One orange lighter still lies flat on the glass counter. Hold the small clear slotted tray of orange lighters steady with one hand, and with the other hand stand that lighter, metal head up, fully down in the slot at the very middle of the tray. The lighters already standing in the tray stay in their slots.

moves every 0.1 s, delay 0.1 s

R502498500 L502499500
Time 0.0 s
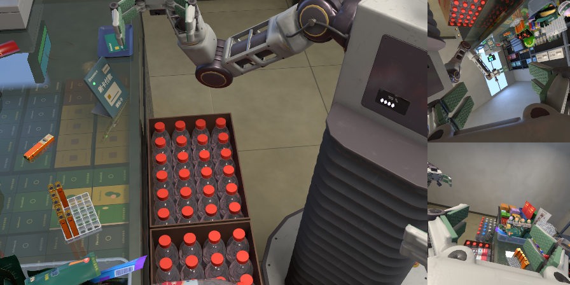C549 R474631427506519402400504495112e502712507 L572643344424516564435498424112e667715336

R498501501502500499500 L498500501499500501500
R493506502506500498500 L492503503497499502500
R483514502512500495500 L483508506494499504500
R472522503519500493500 L474512508491498506500
R463528504523500491500 L465515511488498507500
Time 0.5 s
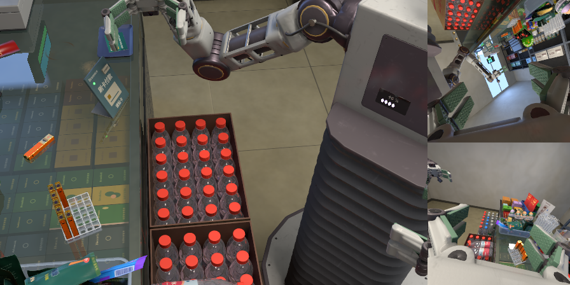C549 R468636427507531405401510496112e500708510 L566646346423516562436490423112e666715337

R459530505525501490500 L460518512486498507500
R460529505526502491500 L459518512486497507500e481505506
R464524504523503493500 L465516510488497507500
R468520503520503495500 L470513509490498506500
R473517503518503496467 L475511507491498504500
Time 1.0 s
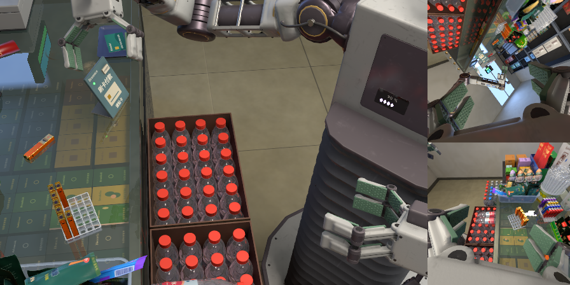C549 R446652429514567427404527506112e491685521 L545655352419520555442465426112e657718340

R481511503513503498500 L482507505493498503500
R489507502508502499500 L489504504496499502500
R492505501506501500500 L492503504497500502500
R492504501506501500500 L492503503497499502500
R493504501506502499500 L492504503497499502500
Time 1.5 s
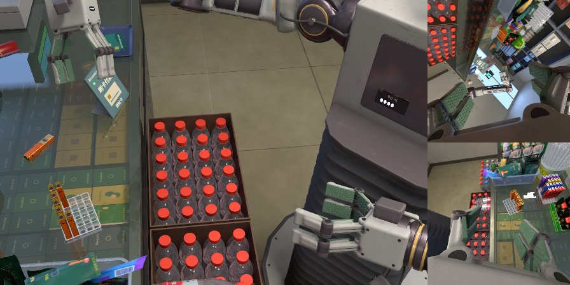C549 R437658430515580442405529514079e488668525 L536659355417522551445455430112e653718340

R492505501505502499500 L491504502497499502500
R492505501505501499500 L491503502497499501500
R492505502506501499500 L492503503497500501500
R492504504506502499500e506445503 L492503503496500502500
R492504503506502500460e504457496 L492503503496499502500
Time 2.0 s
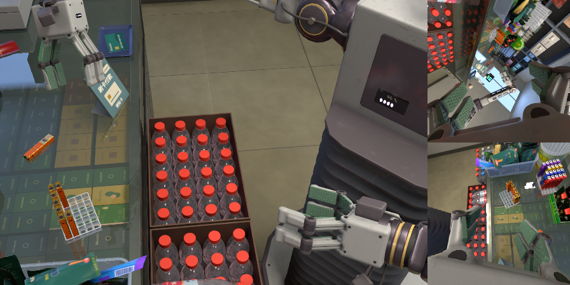C549 R431662431516585451407530520079e489647528 L530662356416522549447450432112e651718341

R490507502507502499460e502455488 L489504504496499502500
R486509502509502499460e501451480 L487504504496499502500
R485511502511502499466e499456473 L486505504495499502500
R485511501511503499500e497463469 L487505504495500502500
R485511502511503499500e497468466 L487505505495500502500
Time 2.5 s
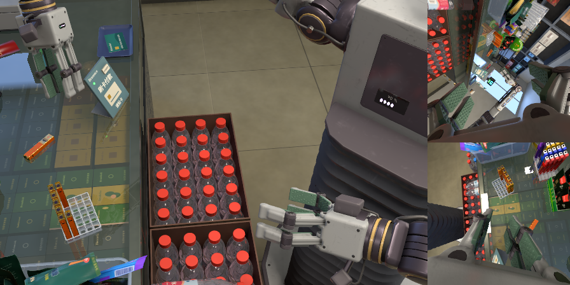C549 R425667432517591463408528527036e490624521 L524665358415523547449443435112e647718342

R485511503511503499500e496474463 L486505505495499502470
R484513503513503500500e495478457 L483507506494499502500
R481516503515504500500e492484452 L479509506493499503500
R480519503516505500500 L475510507492499504500
R480520503516505500500 L475510508491499503460e483499506
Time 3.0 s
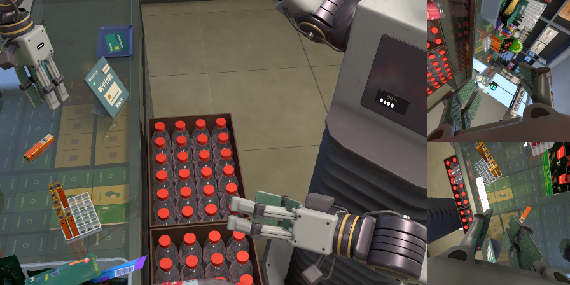C549 R413676434518598487411522540036e487610501 L512670361413525543452433443082e642718343

R482522505517504501500e490506448 L473511508490499503460
R483523505517504501500e492511448 L471512509489499504460
R484523504516504502500 L470513509489498504460
R485526504514504502500 L466515510487498504464
R488531505512503501500 L459518512485499504500
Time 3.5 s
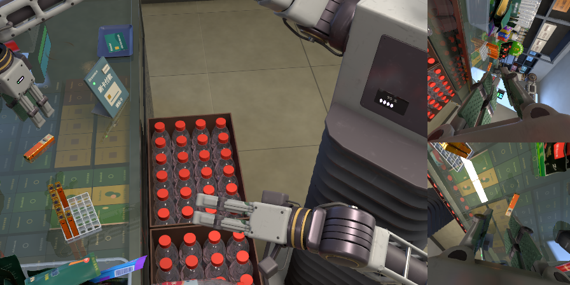C549 R403689435517597515415507551036e482614476 L496677366411527536458420456010e633717346

R490532506509502501500 L454520514482499504500
R493529505505501501500 L451523514480498505500
R497522503 L451524514479498505500e466489514
R500513502 L454524513480498504500e467488516
R501505502500500501500 L458523512482499503500e468486515
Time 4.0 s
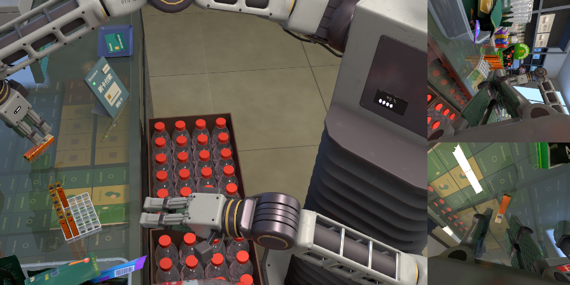C549 R398704437518595526416501554036e478627464 L472689373408531526464408483000e618711350

L460524510485499502500
L466523508489499502500
R503497500 L474518506494499501500
L483513504
L490508503499499500500
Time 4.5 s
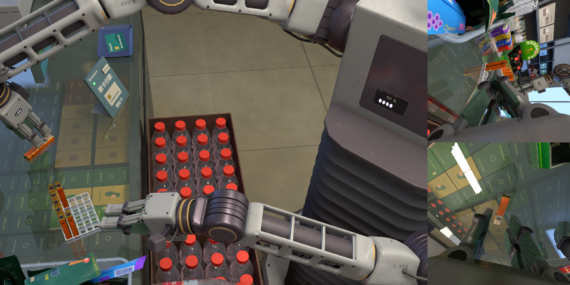C549 R398706437517595526416501554036e478627464 L450702379407533518468406506000e604705357

L496503501
L499500500
L501499500
hold
hold
hold
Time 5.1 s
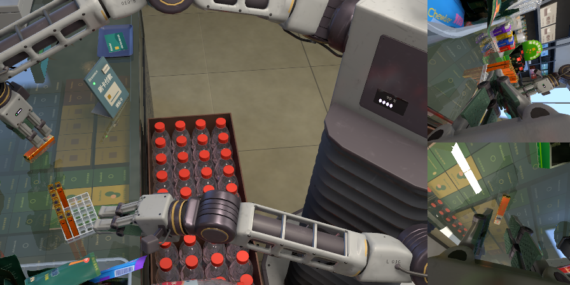C549 R398706437517595526416501554036e478627464 L448704379407533517468406506000e601704359

hold
R504497501 L503497501
R505496501 L504496501
hold
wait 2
R503499500 L501499500
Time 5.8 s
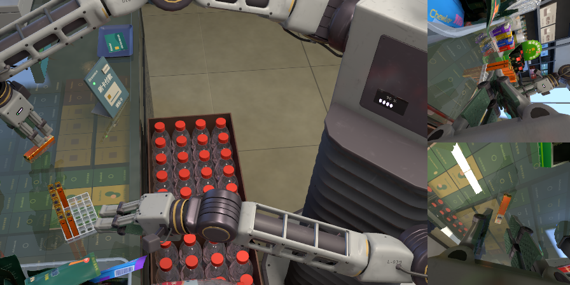C549 R398705438517595526416500554036e478626465 L448704379407533517468406506000e602704359

R503504500e499513495 L501504501e497504502
R503511501e499521495 L502512501e497512502
R503516501e499526495 L502517500e498517501
R502512501e499523495 L502512500e497513501
R502504500e499515496 L502504500e497505501
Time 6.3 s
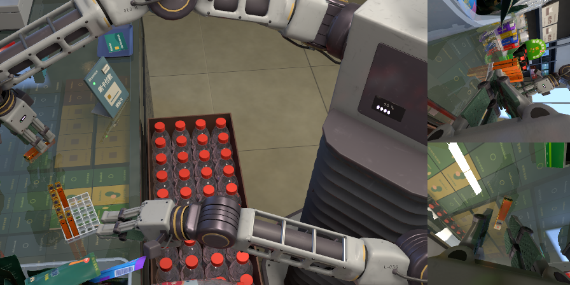C549 R398711437517595526416501554036e478631465 L448710379407533517468406506000e602709360

L502499501
hold
hold
hold
R500500500499501501500 L498499500500501500500
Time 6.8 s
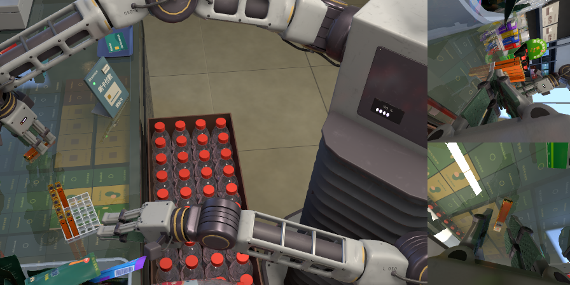C549 R398712437517595526416501554036e478633465 L448711379407533517468406506000e602711360

R499501498499501502500 L493499500
R498501498498501502500 L488501500500501501500
R498501497498501502500 L485503501500502501500
L489503500
R502499500499500501500 L495502501
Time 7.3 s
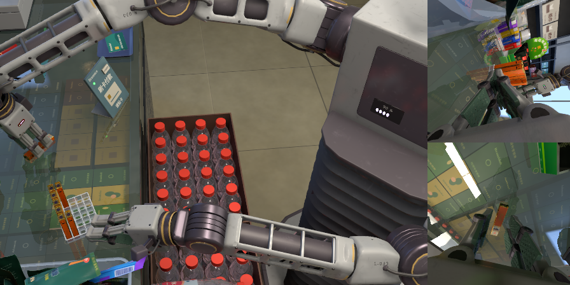C549 R396713436515596523417500556036e478634465 L442712379407532519469405507000e597706361

L500501500
R503497501
hold
hold
hold
hold
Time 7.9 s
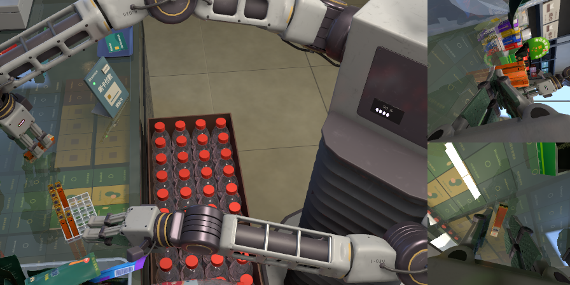C549 R396713436514596522417500555036e478634465 L441713379407532519469405507000e596705362

L502499501
L503501501
L503502501
hold
hold
hold
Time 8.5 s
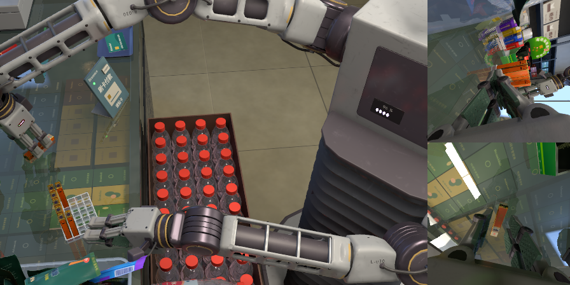C549 R396714436515596522417500555036e478634465 L441714380407532519468405507000e596705362

R503499500 L502499500
R503500500
R503501500 L502500501
R503502501
R503502501 L502500501
R502502501 L502501501
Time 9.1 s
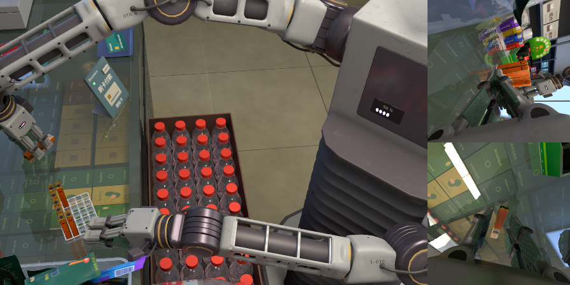C549 R396715436515596522417500555036e478634465 L441715379407532519469405507000e596706362

R503498501
R502498501
hold
R502498500
hold
hold
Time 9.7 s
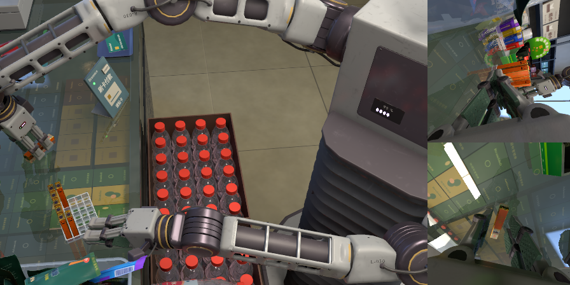C549 R396715436515596522417500555036e478635465 L441715380407532519469405507000e596706362

R502498501500500500465
hold
hold
hold
hold
hold
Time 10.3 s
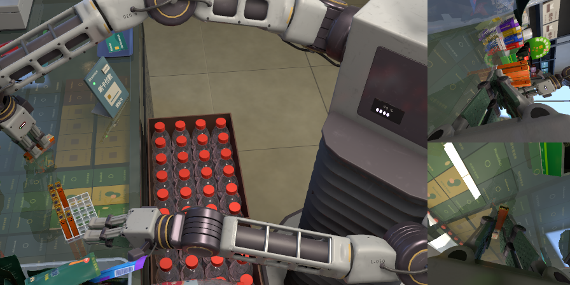C549 R396715436515596522417500555016e478635465 L441715380407532519469405507000e596706362

hold
R502494500
R502488500
R503477500
R503467501
R503472501
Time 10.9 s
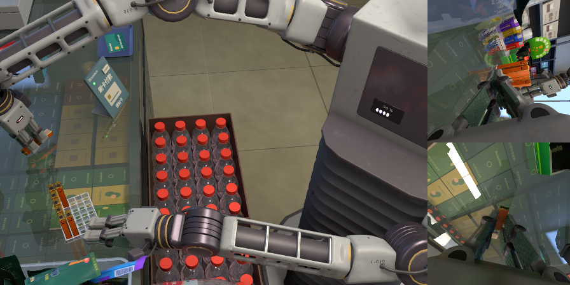C549 R396709436515596522417500555016e478633466 L441715380407532519469405507000e596706362

R503486501
hold
hold
R502499500
L502502500
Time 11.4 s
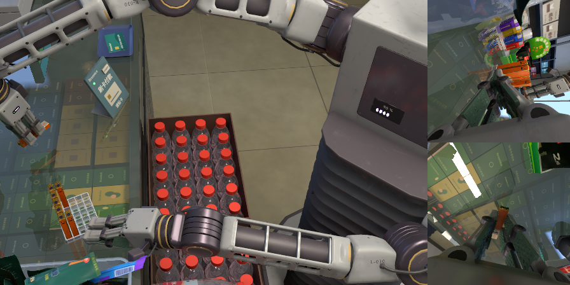C549 R396704436515596522417500555016e479630466 L441715380407532519469405507000e596706362

R502497500499500501500
R503492500495500503500 L502501500500500499500
R504488500491501506500
R506486498488501508500e505481536 L502501501
R507485496486501508500
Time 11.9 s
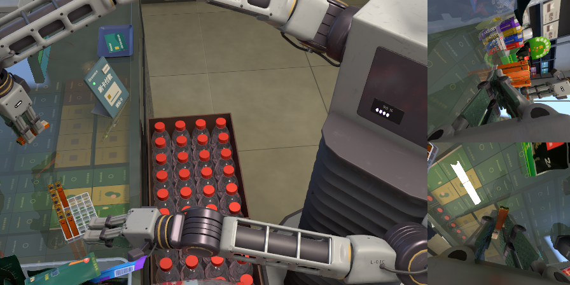C549 R397702436510598516417500556016e480625472 L441715380407532520469405506000e596706362

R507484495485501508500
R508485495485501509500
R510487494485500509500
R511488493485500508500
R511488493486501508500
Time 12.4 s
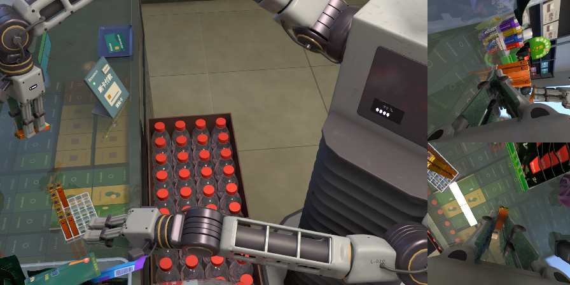C549 R401695432493599486418502557016e486617496 L441715380407532519469405506000e596705362

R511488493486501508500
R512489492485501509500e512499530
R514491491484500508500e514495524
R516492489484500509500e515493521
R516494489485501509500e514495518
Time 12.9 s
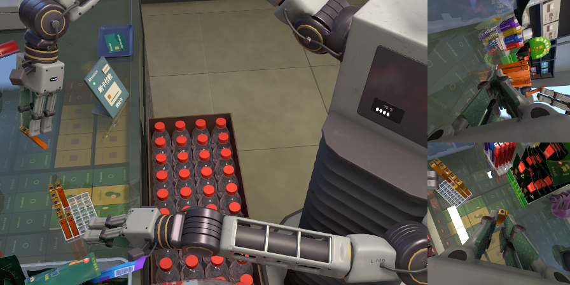C549 R406690428477589460418505557016e494615514 L441715380407532519469405506000e596705362

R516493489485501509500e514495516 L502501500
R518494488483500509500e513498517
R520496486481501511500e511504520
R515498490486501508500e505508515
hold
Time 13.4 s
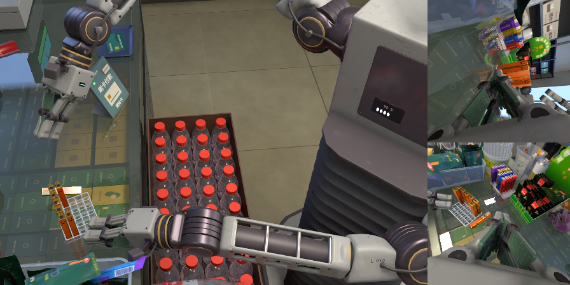C549 R415689421462567436418507557000e503612525 L441715380407532520469405506000e596705362

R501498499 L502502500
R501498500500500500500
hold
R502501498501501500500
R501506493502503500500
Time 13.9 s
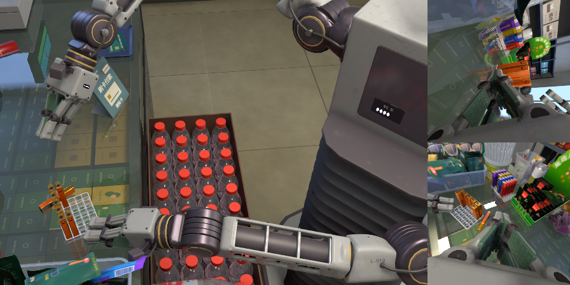C549 R416688421461565435418508557000e503613527 L441715380407532520469405506000e596705362

R500510487502504500500 L502501500
R499512483503505500500
R499514481503506501500
R500516480504507501500 L502502500
R500518480504507500500
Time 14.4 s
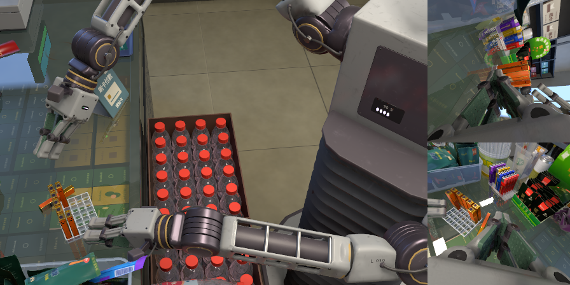C549 R415696413455568442424504564000e501604511 L441715380407532520469405506000e596705362

R499518480503507500500
R500514486502505501500
R501510492 L502501500
R502507496501501500500
R501507497501502500500
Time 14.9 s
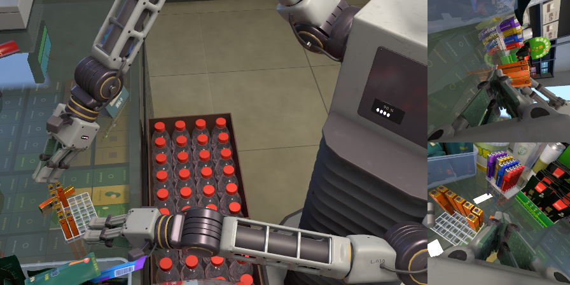C549 R414704405450570449429501571000e500596486 L441715380407532520469405506000e596705362

R501506496
R501507497e493507493
R501505498e492508499
hold
hold
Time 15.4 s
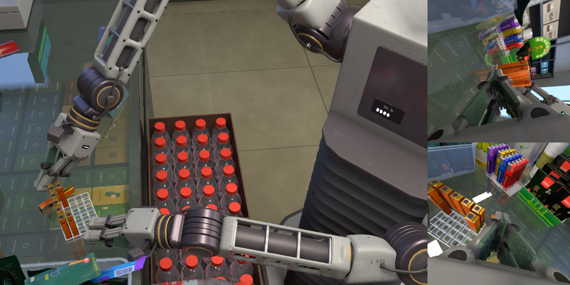C549 R414709403449571451431500572000e499598481 L441715380407532520469405506000e596705362

hold
hold
hold
R500498500
hold
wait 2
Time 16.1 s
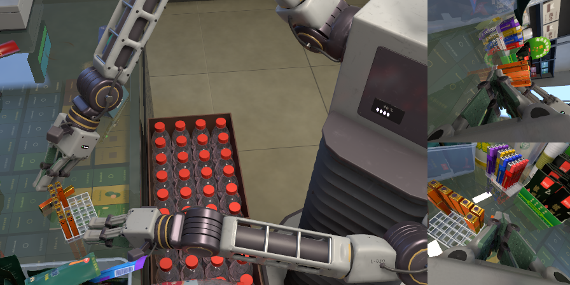C549 R413708403449571451431500572000e499598481 L441715380407532520469405506000e596705362

hold
R501499501
R502500501
R502500501
R502500501
R501500501
R501501501
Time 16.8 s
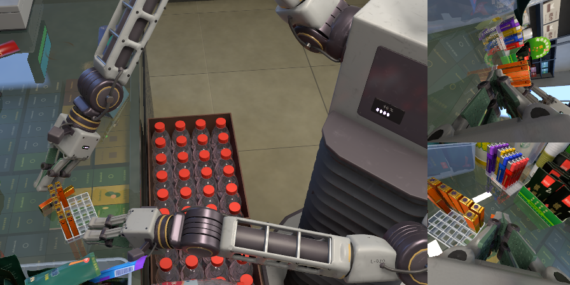C549 R413709404449571451430500572000e498598481 L441715380407532520469405506000e596705362

R501501500
hold
R502500500
R502500500
R501498500
hold
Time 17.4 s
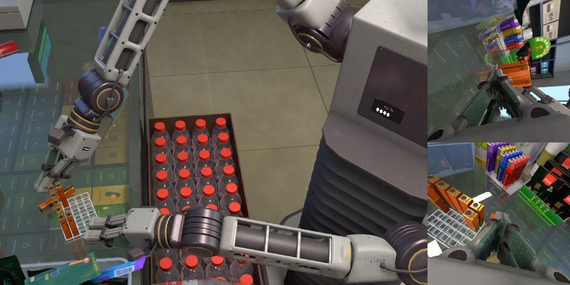C549 R413710404449570451431500572000e498599481 L441715380407532520469405506000e596705362

hold
R502498500
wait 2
R501499501
hold
R500499502
R499498502
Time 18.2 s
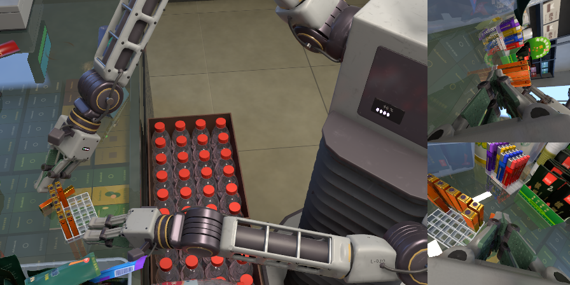C549 R413711404449571451430500572000e498599481 L441715380407532520469405506000e596705362

R499498503
R499498503
R498499503
R498499503
R499500504
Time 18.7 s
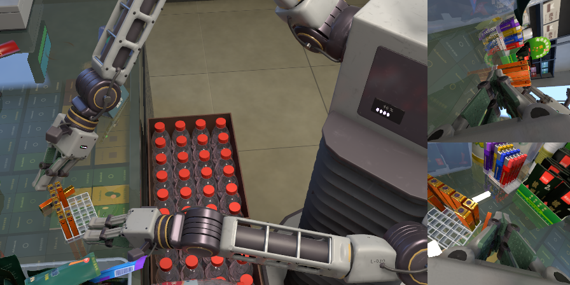C549 R412711405449571451430500572000e497600482 L441715380407532520469405506000e596705362

R498499504
R497499505
R497498505500500500514
R500494506
R504490505500500500532
